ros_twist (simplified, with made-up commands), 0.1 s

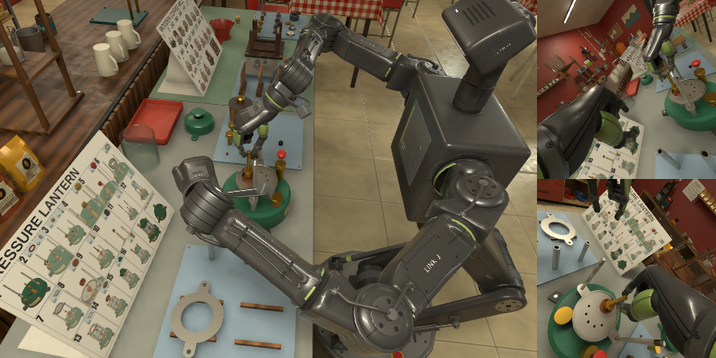R 492 1 195, 5 2 -100, 90 43 6, 3, tips 16 34 124, 16 59 125, 6 45 70, -10 42 62, -22 41 56. L 563 191 244, 14 -36 -92, -36 85 -39, 24, tips 15 -20 124, 15 -74 125, 7 -44 74, -10 -40 66, -21 -39 60. Base. Camera 408 705 808, 3 -71 -71, -99 -9 5

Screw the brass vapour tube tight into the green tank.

right_twist: {linear: {x: 0.000, y: 0.000, z: 0.000}, angular: {x: 0.00, y: 0.00, z: 0.00}}
right_gripper: {position: 0.006}
right_thumb: {thumb_x: -0.044, thumb_y: 0.010, thumb_z: 0.000}
right_index: {index_x: 0.041, index_y: -0.011, index_z: 0.000}
right_middle: {middle_x: 0.000, middle_y: 0.000, middle_z: 0.000}
right_ring: {ring_x: 0.000, ring_y: 0.000, ring_z: 0.000}
right_little: {little_x: 0.000, little_y: 0.000, little_z: 0.000}
left_twist: {linear: {x: 0.000, y: 0.000, z: 0.000}, angular: {x: 0.00, y: 0.00, z: 0.00}}
left_gripper: {position: 0.023}
left_thumb: {thumb_x: 0.000, thumb_y: 0.000, thumb_z: 0.000}
left_index: {index_x: 0.000, index_y: 0.000, index_z: 0.000}
left_middle: {middle_x: 0.000, middle_y: 0.000, middle_z: 0.000}
left_ring: {ring_x: 0.000, ring_y: 0.000, ring_z: 0.000}
left_little: {little_x: 0.000, little_y: 0.000, little_z: 0.000}
cmd_vel: {linear: {x: 0.000, y: 0.000}, angular: {z: 0.00}}
